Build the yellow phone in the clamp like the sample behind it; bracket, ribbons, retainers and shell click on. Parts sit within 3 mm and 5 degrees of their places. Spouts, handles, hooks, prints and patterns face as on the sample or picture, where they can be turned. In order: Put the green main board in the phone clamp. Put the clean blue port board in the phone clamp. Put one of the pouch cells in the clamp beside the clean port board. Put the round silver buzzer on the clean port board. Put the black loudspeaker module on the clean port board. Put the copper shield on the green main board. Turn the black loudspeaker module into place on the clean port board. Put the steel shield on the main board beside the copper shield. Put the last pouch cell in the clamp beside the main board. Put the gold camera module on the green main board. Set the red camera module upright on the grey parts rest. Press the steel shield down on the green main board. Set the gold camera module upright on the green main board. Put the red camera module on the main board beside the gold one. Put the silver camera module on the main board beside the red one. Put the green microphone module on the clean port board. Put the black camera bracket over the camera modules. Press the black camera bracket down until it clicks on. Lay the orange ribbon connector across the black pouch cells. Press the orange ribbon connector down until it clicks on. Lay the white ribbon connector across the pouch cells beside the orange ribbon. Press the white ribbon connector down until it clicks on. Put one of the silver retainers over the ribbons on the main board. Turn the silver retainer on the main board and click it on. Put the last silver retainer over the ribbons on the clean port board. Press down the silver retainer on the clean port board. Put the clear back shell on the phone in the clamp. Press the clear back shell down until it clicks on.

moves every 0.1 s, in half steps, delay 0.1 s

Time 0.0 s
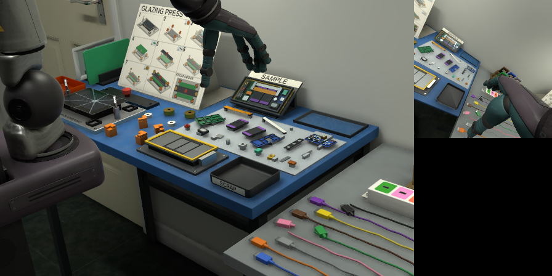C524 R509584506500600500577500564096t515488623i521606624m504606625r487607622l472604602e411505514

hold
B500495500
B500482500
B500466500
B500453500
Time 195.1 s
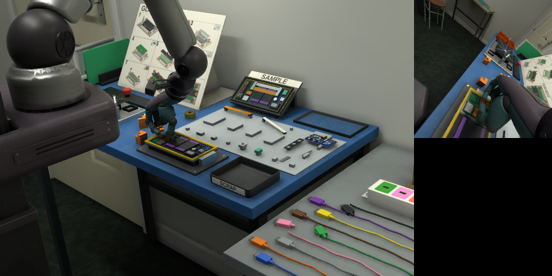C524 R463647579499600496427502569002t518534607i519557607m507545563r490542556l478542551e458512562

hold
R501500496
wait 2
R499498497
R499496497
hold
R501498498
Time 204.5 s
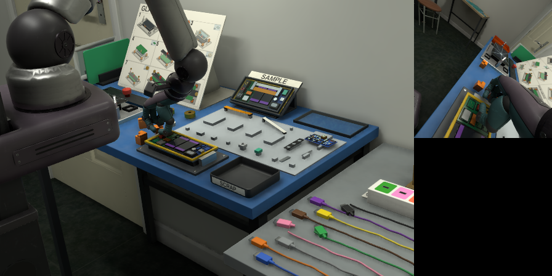C524 R461646581494600501429495570004t517533605i518562608m506543574r490540566l479539559e460513561

Rt500496504
hold
R499500496t500495504
R499498496t500495503
R503494497
R514496507500498500500
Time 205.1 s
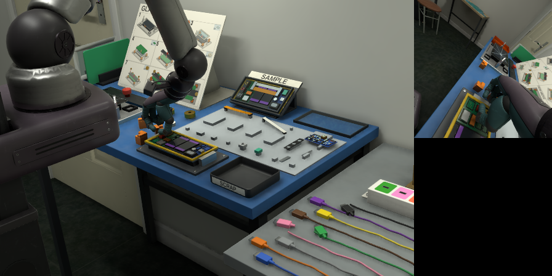C524 R461646581493600501429494570006t517532607i518562608m506543574r490540566l479539559e460512561

R524496517
R522498516t500498500
hold
Rt500502498
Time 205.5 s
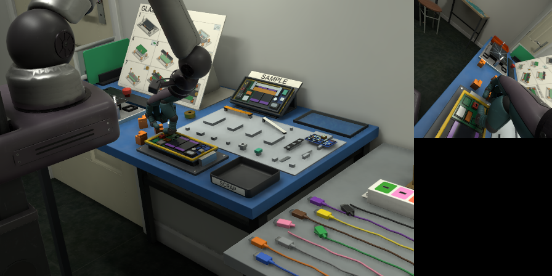C524 R463645583494600501428495569009t517528609i518562608m506543574r490540566l479539559e460513561

R501498498501500498500t500503498
Rt500504498
Rt500503498
R499500497500500500500t500501499
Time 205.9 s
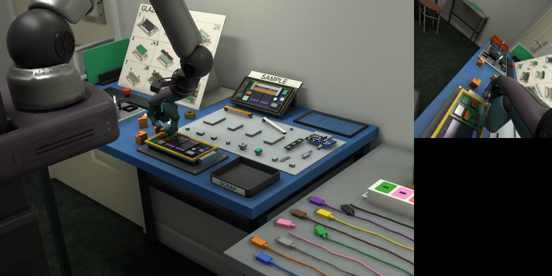C524 R464645583494600501428495569007t518531607i518562608m506543574r490540566l479539559e460513561

R498502499
R498506499
R498508499
R501510498
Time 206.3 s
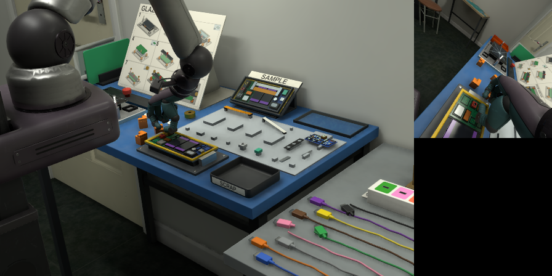C524 R464646583494600501428495569006t518532606i518562608m506543574r490540566l479539559e460513561

R501512496t500500501
R501514496
R499516496
R499520496t500498504
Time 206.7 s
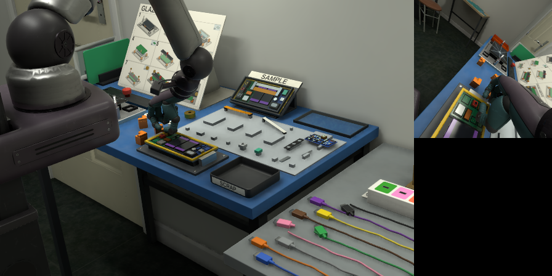C524 R464647583494600501428495569004t518534604i518562608m506543574r490540566l479539559e461514561

R499498497t500497504
hold
Rt500495506
Rt499495505
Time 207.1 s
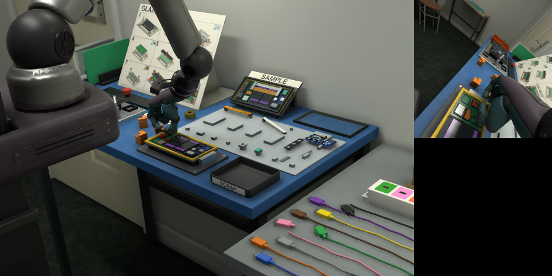C524 R464646583494600501428495569004t518533605i518562608m506543574r490540566l479539559e461514561

hold
hold
R509498493t500493503i500502500
R521494488t500492503
R543490479t500492502
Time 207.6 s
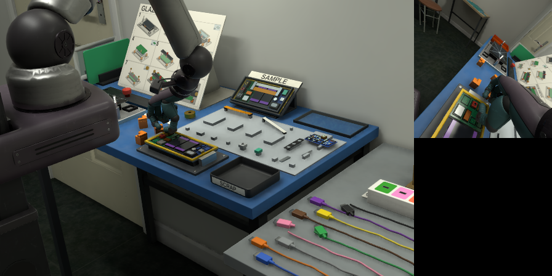C524 R464646583494600501428495569006t517533607i518563608m506543574r490540566l479539559e460513561

R564488474498500499500
R589488464t500502498
R610490458497500497500t500504498
R625496453497500497500t500504498
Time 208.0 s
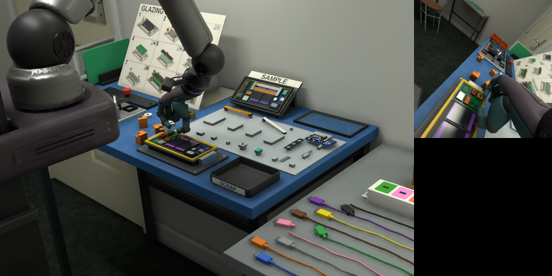C524 R473644580494600500428496569013t517525609i518564608m506543574r490540566l479539559e464513559

R630500451495500496500
R633508449495500496500
R631512449
R618518455498500495500
